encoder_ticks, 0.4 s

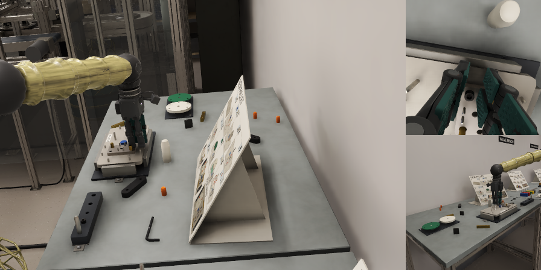R joints 123 66 51 114 -82 -77 78, 654 -399 73, 0 0 -100, -58 -81 0, 22. Torso joints 613. Base. Camera 227 -1653 672, 42 80 -42, 86 -50 -8
3445,2801,2623,3342,1114,1174,2934,22,613,0,0,2048

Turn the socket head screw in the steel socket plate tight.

3444,2794,2623,3341,1117,1178,2791,27,613,0,0,2048
